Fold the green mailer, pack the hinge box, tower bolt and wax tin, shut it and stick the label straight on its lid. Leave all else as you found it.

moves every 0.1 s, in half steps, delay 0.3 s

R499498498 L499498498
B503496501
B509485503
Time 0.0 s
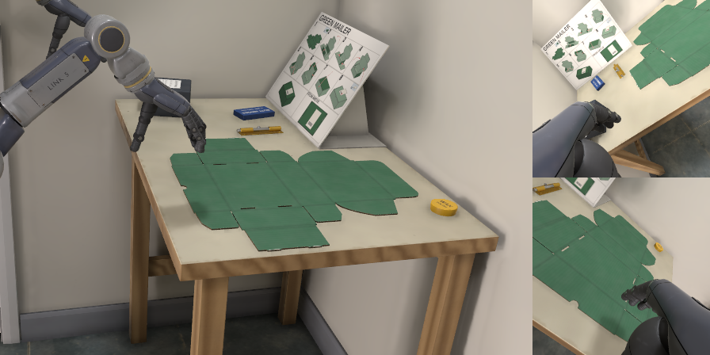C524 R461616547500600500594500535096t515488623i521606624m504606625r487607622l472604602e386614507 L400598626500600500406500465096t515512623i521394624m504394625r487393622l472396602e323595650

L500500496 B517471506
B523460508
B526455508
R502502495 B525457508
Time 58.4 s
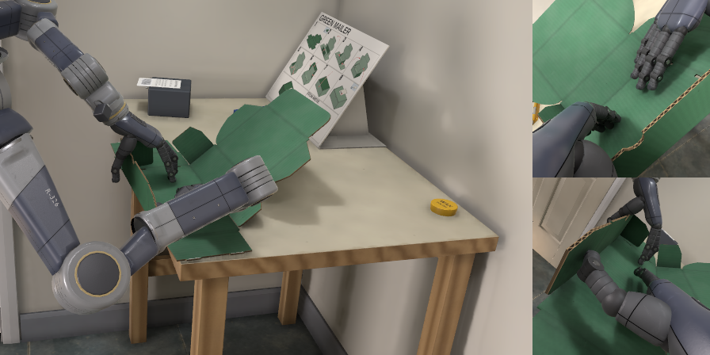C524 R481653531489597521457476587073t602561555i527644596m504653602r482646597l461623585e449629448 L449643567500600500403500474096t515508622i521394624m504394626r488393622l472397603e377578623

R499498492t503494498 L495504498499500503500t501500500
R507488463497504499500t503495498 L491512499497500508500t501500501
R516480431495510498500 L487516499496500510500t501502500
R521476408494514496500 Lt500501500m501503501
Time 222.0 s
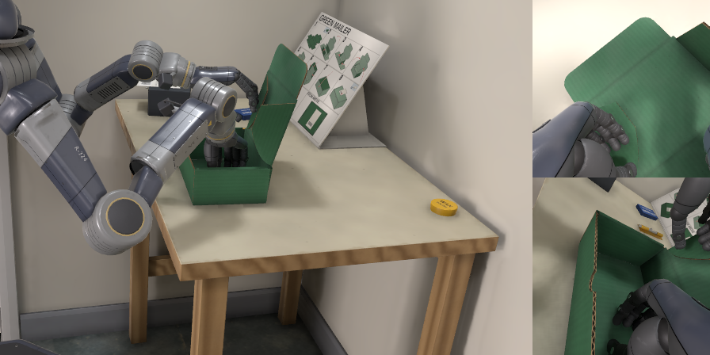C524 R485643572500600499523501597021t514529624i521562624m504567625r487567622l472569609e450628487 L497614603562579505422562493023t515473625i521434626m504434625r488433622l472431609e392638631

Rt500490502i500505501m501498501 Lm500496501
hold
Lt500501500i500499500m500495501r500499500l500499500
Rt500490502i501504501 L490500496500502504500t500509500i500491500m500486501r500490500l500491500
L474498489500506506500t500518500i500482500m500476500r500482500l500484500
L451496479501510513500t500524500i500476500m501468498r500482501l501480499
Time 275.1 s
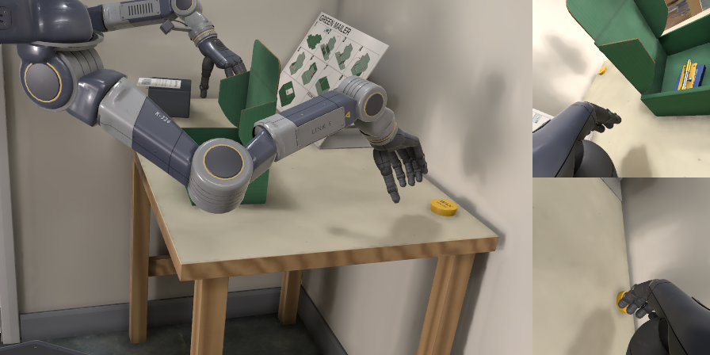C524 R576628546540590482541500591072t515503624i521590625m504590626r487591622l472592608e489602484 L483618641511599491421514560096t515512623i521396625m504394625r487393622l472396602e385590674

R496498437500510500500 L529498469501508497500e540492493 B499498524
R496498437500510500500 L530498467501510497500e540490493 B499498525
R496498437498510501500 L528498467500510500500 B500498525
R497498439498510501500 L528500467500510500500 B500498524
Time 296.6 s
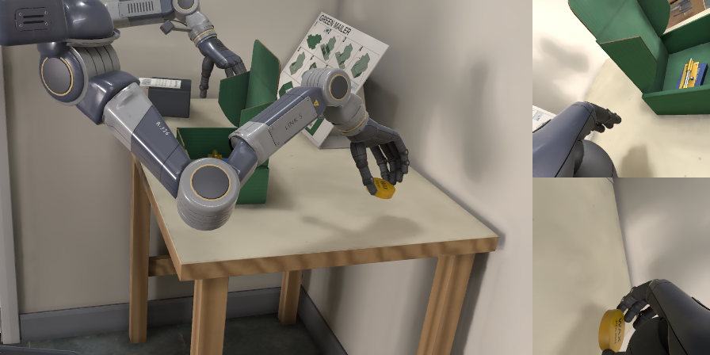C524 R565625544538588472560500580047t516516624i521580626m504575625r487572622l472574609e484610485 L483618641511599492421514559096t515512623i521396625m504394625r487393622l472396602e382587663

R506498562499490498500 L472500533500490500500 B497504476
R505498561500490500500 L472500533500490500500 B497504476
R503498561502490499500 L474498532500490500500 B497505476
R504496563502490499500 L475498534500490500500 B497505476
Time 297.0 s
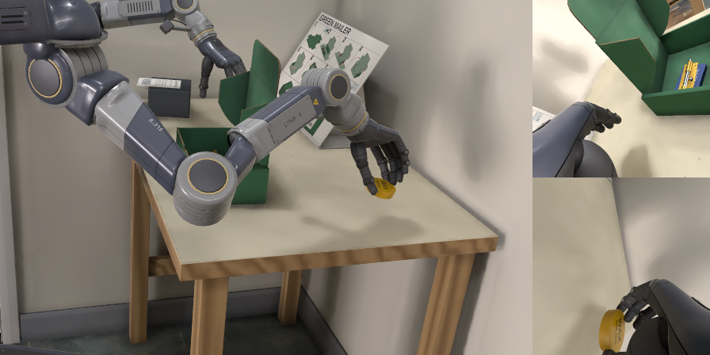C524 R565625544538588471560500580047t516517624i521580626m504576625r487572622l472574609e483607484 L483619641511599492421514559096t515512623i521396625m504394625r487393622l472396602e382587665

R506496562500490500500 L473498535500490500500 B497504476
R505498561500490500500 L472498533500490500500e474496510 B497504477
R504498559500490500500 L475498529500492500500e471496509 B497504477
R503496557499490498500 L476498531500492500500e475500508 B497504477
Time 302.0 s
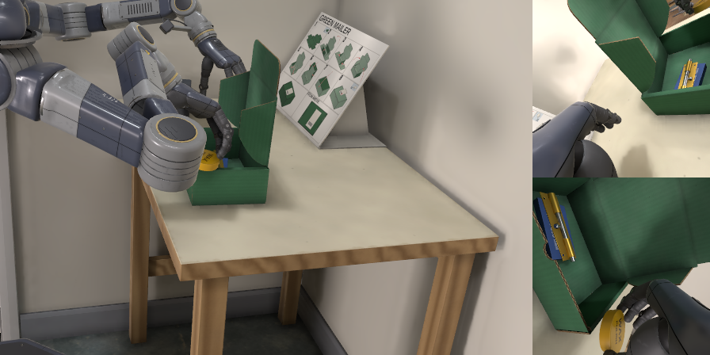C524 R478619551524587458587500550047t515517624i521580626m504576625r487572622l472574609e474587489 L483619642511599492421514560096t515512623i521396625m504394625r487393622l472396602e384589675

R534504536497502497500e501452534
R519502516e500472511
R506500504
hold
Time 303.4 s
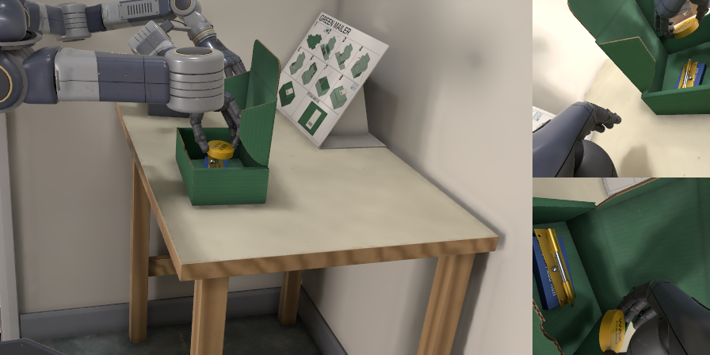C524 R486621565525585453588500548047t515516624i521580626m504576625r487572622l472574609e476571503 L482618642511599491421514560096t515512623i521396625m504394625r487393622l472396602e384590675

hold
hold
hold
hold
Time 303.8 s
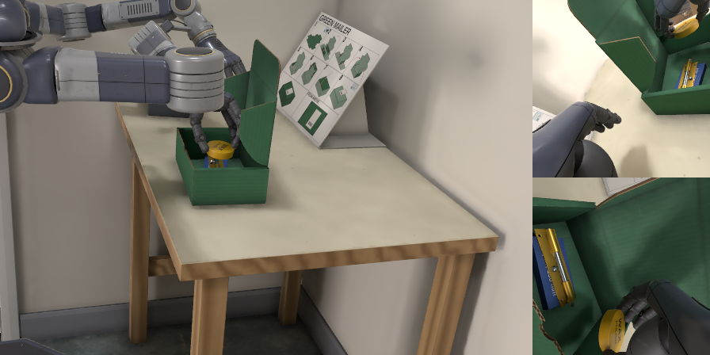C524 R486621565525585453588500548047t516516624i521580626m504575625r487572622l472574609e476571503 L482618642511599491421514560096t515512623i521396625m504394625r487393622l472396602e384590675

hold
hold
hold
Rt500520496m501495498
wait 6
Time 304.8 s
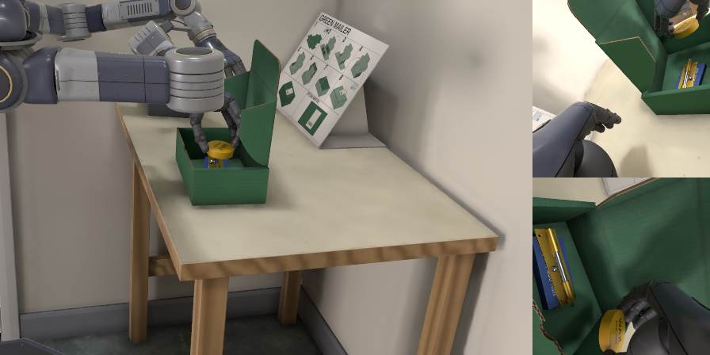C524 R486621565525585453588500548047t515517624i521580626m504576625r487572622l472574609e476571503 L482618642511599491421514560096t515512623i521396625m504394625r487393622l472396602e384590675

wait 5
R499502498
R503512497
R507526497
R511546496
R513560495499500498500
R509562494e499526503
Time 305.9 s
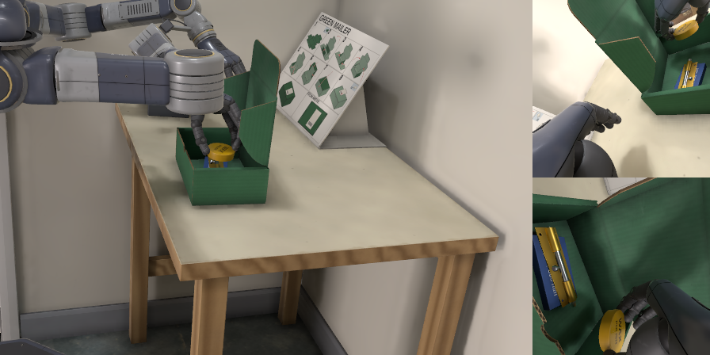C524 R487624565525585453588500548047t515517624i521580626m504576625r487572622l472574609e476572502 L482618642511599491421514560096t515512623i521396625m504394625r487393622l472396602e384590675

R503554497497500499500
R499540498
R499530498499500498500
R499518498499500498500
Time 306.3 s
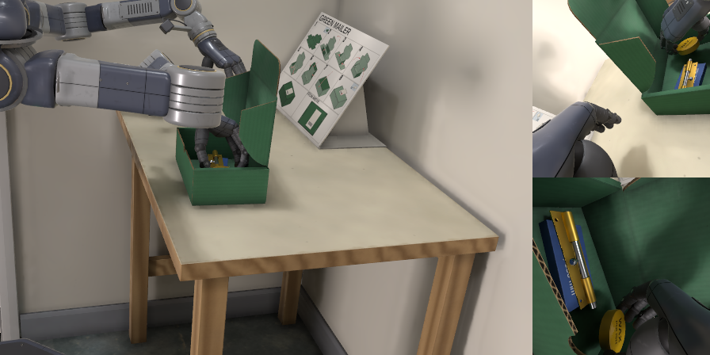C524 R489638564526584451588500548047t515517624i521580626m504576625r487572622l472574609e476578503 L482618642511599491421514560096t515512623i521396625m504394625r487393622l472396602e383589674

R497510499
R497504499
hold
hold
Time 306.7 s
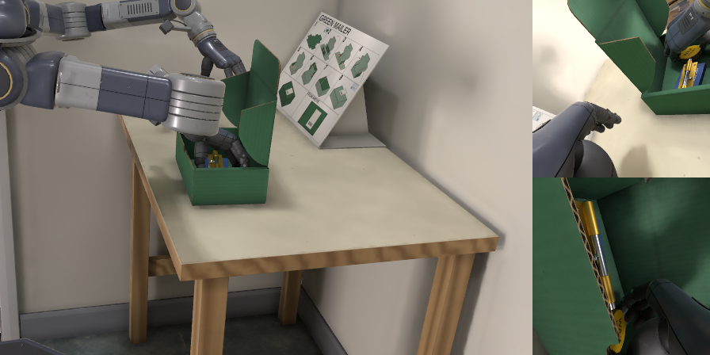C524 R489642565527583451588500547047t515517624i521580626m503576625r487572622l472574609e476581504 L482618642511599491421514560096t515512623i521396625m504394625r487393622l472396602e383589674

Rt501511499i499491499m501497500
Rt500501500i500499500m500499500
Rt500499500i500501500m500502500r500502500l500502500
Rt500498500i500503500m500503500r500503500l500503500
Rt500497500i500504500m500505500r500505500l500505500
R499500498t500492500i500507500m500509501r500510500l500510500
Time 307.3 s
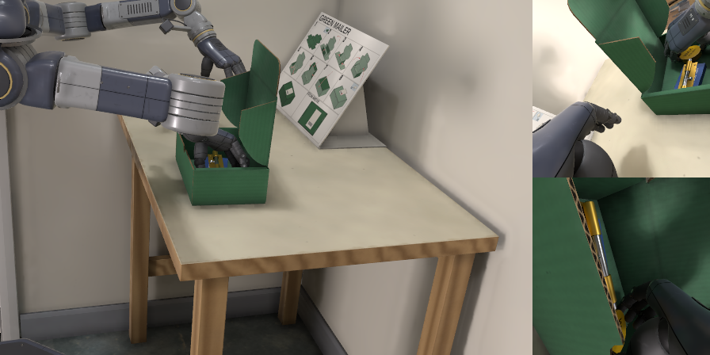C524 R489642565527583451588499547048t515515624i521581626m503576625r487572622l472574609e476581504 L482618642511599491421514560096t515512623i521396625m504394625r487393622l472396602e383589674

Rt500492500m501511501r500513500l500513500
Ri500503500m501508501
Rt500498500m501503500
Ri500499500
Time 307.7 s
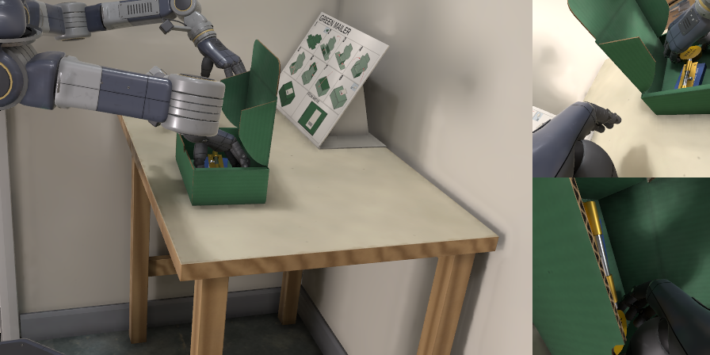C524 R489642565527583451588500548060t515510624i521587626m503582625r487580622l472582610e476581504 L482619642511599491421514560096t515512623i521396625m504394625r487393622l472396602e383589674

hold
Ri500499499
R499496498
R499494498
R497484499
R496464500503502501500
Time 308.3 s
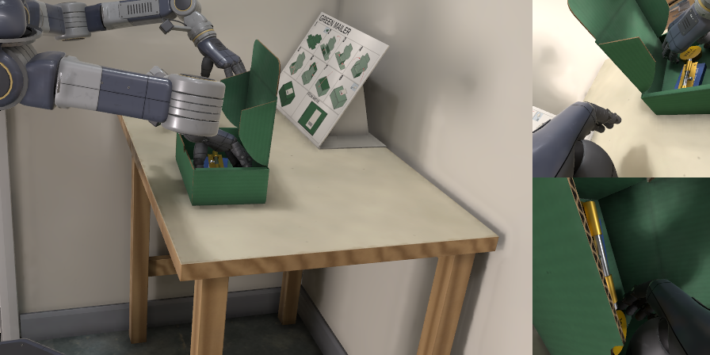C524 R489642565526583451588500548066t515506624i521587625m504588625r487587622l472589609e476581504 L482618642511599491421514560096t515512623i521396625m504394625r487393622l472396602e383589674

R494442500510504504500e501474487
R488418503523510510500e500470474
R484416504527514515500e500480472
R488434503524512512500e500490478
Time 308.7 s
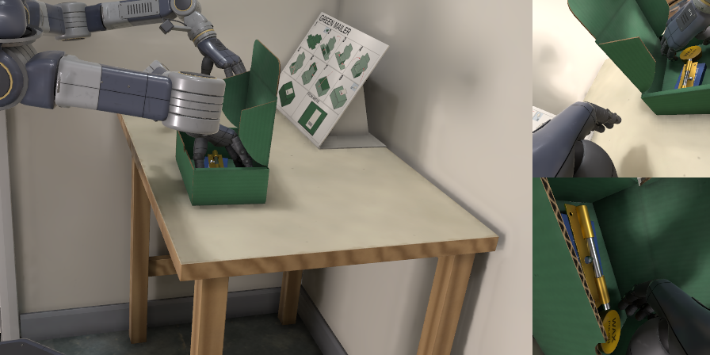C524 R489636565525584452588500547066t515506624i521587625m504588625r487587622l472589609e476578502 L482619642511599491421514560096t515512623i521396625m504394625r487393622l472396602e383589675

R492460501516508507500e501496487
R496482500e500496494
R498496501501500502500
hold
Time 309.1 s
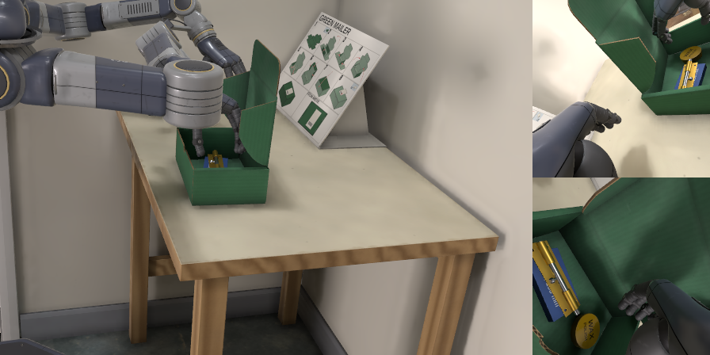C524 R486620567514594468592500538066t515506624i521587625m504588625r487587622l472589609e476575497 L482618642511599491421514560096t515512623i521396625m504394625r487393622l472396602e383589674

hold
hold
hold
hold
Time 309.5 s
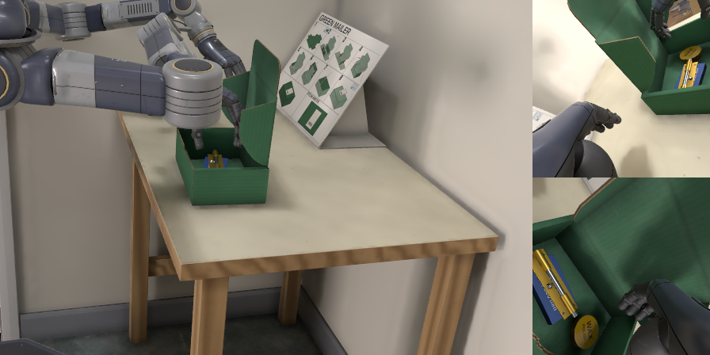C524 R485620567513594468592500538066t515506624i521587625m504588625r487587622l472589609e476574497 L482618642511599491421514560096t515512623i521396625m504394625r487393622l472396602e383589675

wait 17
R499484503507500491500t500502500i500496500m500498500r500498500l500499500 L514500492500510500500t500498501i501500500m500501500r500502500l500501501
R499466509514500481500t500505500i500494500m500495500r500495500l500497500 L533502485501524502500i501500500
R502446516523498471500i500494500l500497500 L551506465505538507500i500499500
R503428525529498460500t500504500i500494500m500495500r500495500l500500499 L565510446506550509500
R501422525532498457500t500504500m500495500r500495500l499502498e499472507 L565512435506552509500
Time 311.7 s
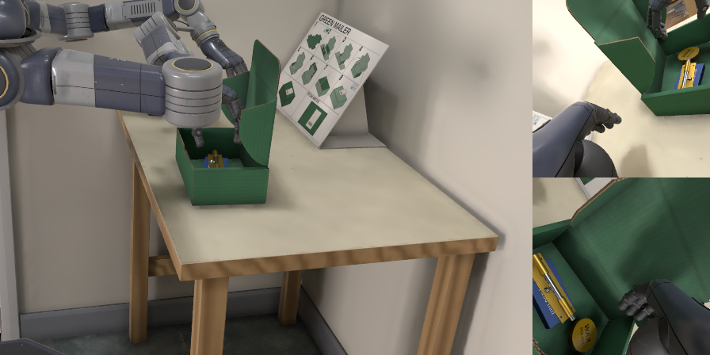C524 R486615569522594475592488538060t515509624i521583625m504585625r487584622l473585610e476573497 L487619640509599491429513569096t515511623i522397625m504395625r487395622l472397603e389589673

R501424525532498457500t500504500l499503498e499470507 L558512436506550509500
R502424527532498457500t500501500m499500500l499507498e498474512 L549514429505540507500
R501420530533498454500t501507500i500496500m500498500l500502499e500476515 L543522418503530503500
R504422531535498452500t500501500i500500501m500499500l500495500e499476518 L532532414503518501500i500501500
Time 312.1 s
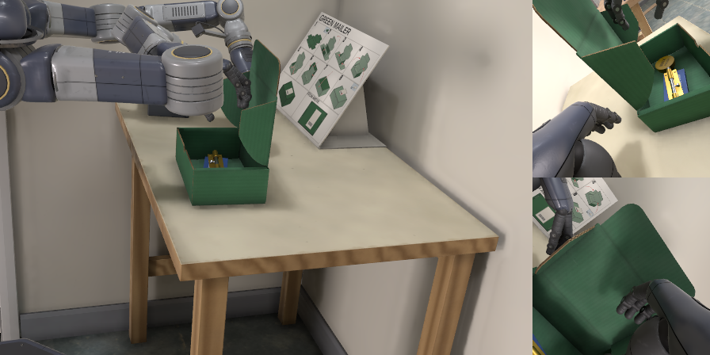C524 R488597576552585498581451532050t515514624i521578625m504579625r487579622l472585609e475567498 L501622626498600493460506591096t515510624i521395625m504395625r487395622l472397603e416584657

R510428530533496452500t500507499i500497500m500497500e498482516 L521536412
R526446528527498459500t500499500i500502500m500499500l500495500e499490509 L513530430
R545472527518498465500m500501500e500500504 L507518454
R554498522512500471500t500497500m500501500e503512501 L502510478
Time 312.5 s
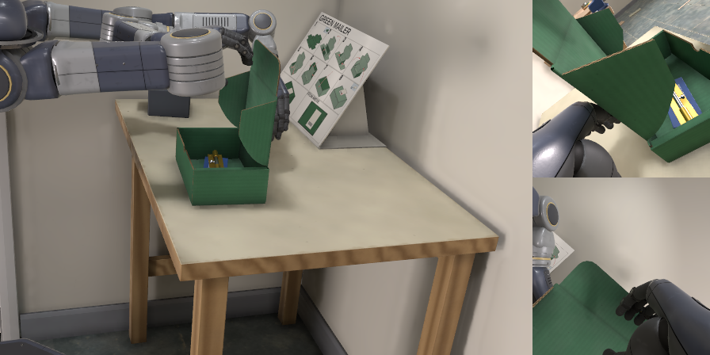C524 R491582583576563516560422519046t515517624i521577626m504578625r487579622l472582609e475562502 L507628609496600495470504595096t515510624i521396625m504395625r487395622l472397603e429584642

R548518513509500479500t500498500e504518499
R529534508504500483500e504522505
R512544502503500486500e503528514
R495546498504500488500
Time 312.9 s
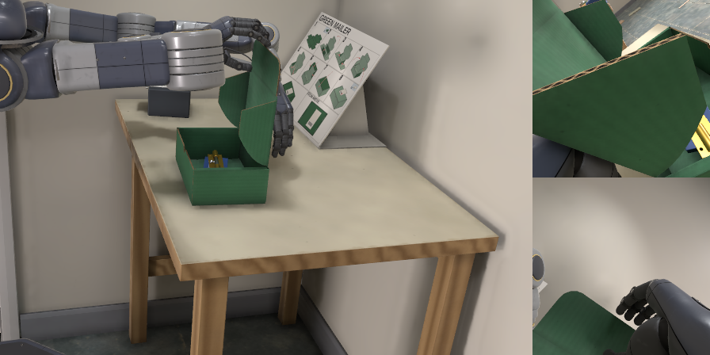C524 R502579588588543522542410510048t515516624i521578625m504579625r487579622l472581609e475564503 L509631602496600495470504595096t515510624i521396625m504395625r487395622l472397603e430585639

R488552496501500493500
R488556496501500497500i500498500r501499499l500494501
R495556498501500502500t500506500i500493501m500497500r501499500l500492502
R502552499498500505500t501513498i500486500m500492499r501498500l500490503
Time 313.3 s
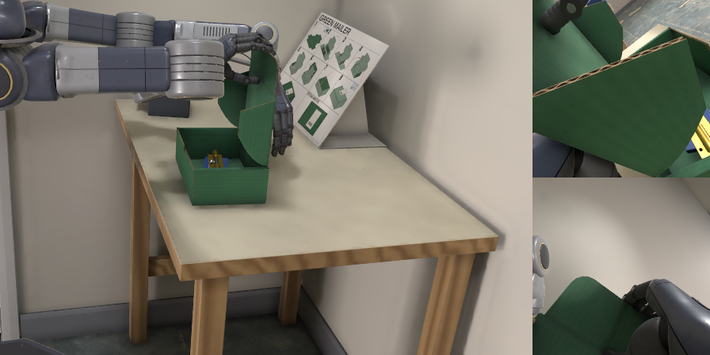C524 R502585588592531523530405508054t515516624i521588625m504581625r487585622l472591607e476569506 L508631603497600495470504595096t515510624i521396625m504395625r487395622l472397603e430585639

Rt501520496i500479500m500487498r500497501
Rt501516496r500497500
Rt499488502i500492501m500498500r500491500
Rl499494501
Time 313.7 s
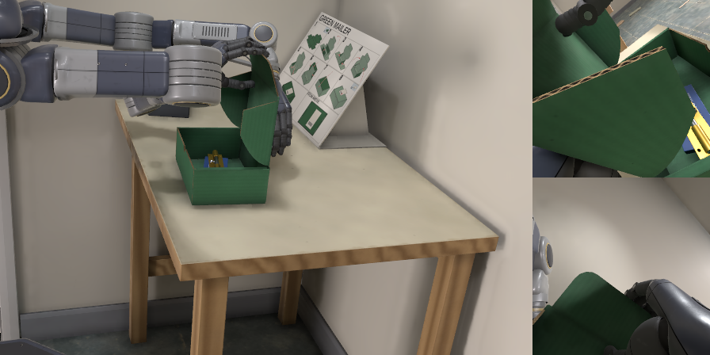C524 R500591587593530523528404509042t516527623i521586625m504580625r487588622l472591607e476572507 L508632603496600495470504595096t515510624i521396625m504395625r487395622l472397603e430585638

Rt499483503l500493501
Rl500492501
Rl500492501
R500500500500500500500l500492501
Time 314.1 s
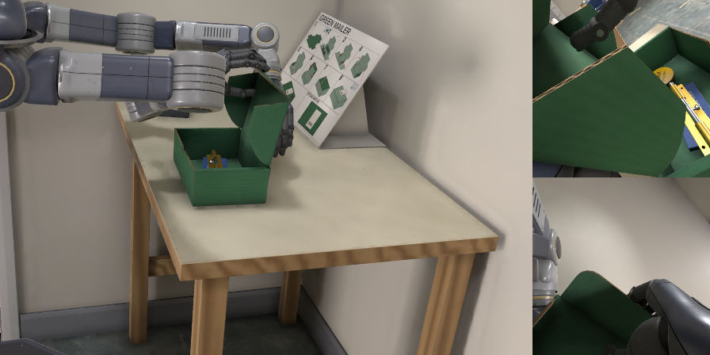C524 R501592587592530523529405508046t515517625i521578626m504578625r487580622l472585609e476573508 L508631603496600495470504595096t515510624i521396625m504395625r487395622l472397603e430585639

hold
Rl500494500
hold
hold
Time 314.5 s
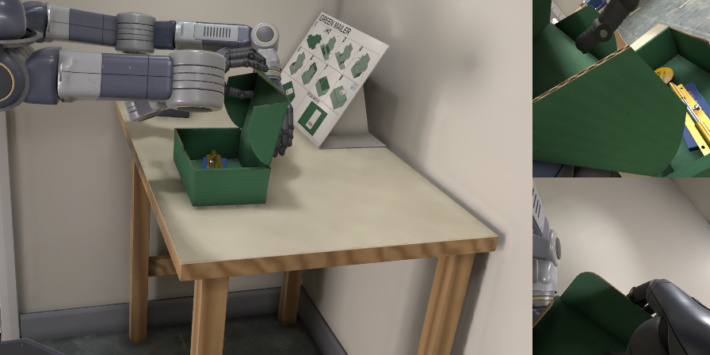C524 R501591588593530523528405508048t515515625i521578626m504578625r487579622l472580609e476573508 L508631603496600495470504595096t515510624i521396625m504395625r487395622l472397603e430585639

R500506500501500504500
R501510502502500506500l501498501
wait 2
Rl500499500
hold
